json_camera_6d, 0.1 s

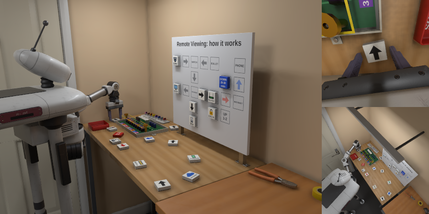R -313 78 1869, 4 97 24, -80 17 -58, 68. Base. Camera 523, -3 -97 -23
{"arm": {"position": [-0.313, 0.078, 1.869], "rotation": [0.605, 0.169, -0.778, -0.796, 0.173, -0.580], "gripper": 0.068}, "base": [0.000, 0.000, 0.000]}

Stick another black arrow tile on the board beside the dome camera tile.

{"arm": {"position": [-0.313, 0.084, 1.870], "rotation": [0.605, 0.168, -0.778, -0.795, 0.174, -0.580], "gripper": 0.041}, "base": [0.000, 0.000, 0.000]}
